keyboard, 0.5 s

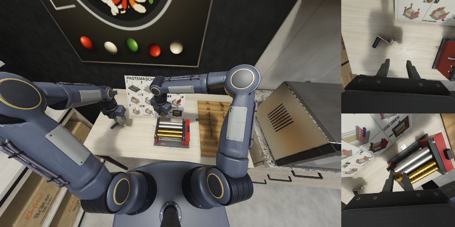R -52 569 390, 0 100 -1, 82 -1 -57, 24. L -309 593 369, 0 100 0, 100 0 -8, 46. Base. Head -3 55. Camera 1596, 0 82 57, 100 0 0

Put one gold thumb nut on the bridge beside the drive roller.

R> a22 f31 w10 x24
